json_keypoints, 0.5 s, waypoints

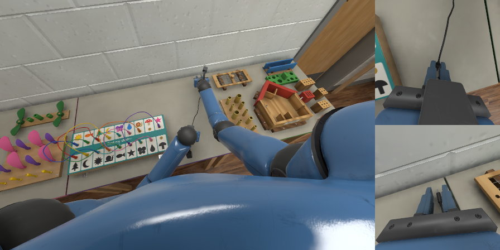R 799 -244 44, 86 -11 -50, -13 -99 0, 23. L 382 -91 73, 39 -16 -91, -38 -92 0, 11. Base. Camera 92 -13 769, 45 -9 -89, -20 -98 0
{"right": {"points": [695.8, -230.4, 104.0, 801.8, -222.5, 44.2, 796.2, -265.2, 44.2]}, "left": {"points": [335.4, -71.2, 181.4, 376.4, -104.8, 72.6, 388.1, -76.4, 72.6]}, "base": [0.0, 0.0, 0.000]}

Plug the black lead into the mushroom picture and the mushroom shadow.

{"right": {"points": [693.0, -221.6, 79.4, 799.3, -221.4, 19.6, 790.6, -263.6, 19.6]}, "left": {"points": [335.6, -71.2, 181.5, 378.4, -99.9, 72.7, 386.0, -81.4, 72.6]}}
